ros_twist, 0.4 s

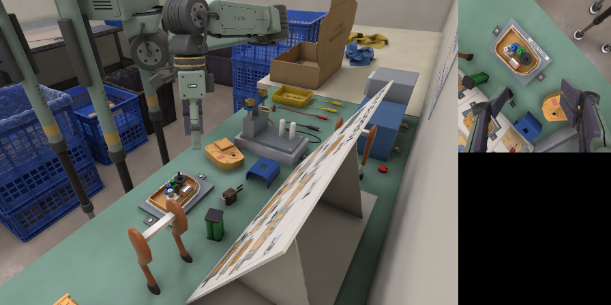R 455 -284 121, 3 -20 -98, -41 89 -19, 81. Base. Camera 675 -786 461, -22 78 -58, 97 25 -3

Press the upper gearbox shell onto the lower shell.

twist: {linear: {x: 0.021, y: 0.043, z: 0.009}, angular: {x: 0.13, y: -0.14, z: -0.70}}
gripper: {position: 0.081}
cmd_vel: {linear: {x: 0.000, y: 0.000}, angular: {z: 0.000}}
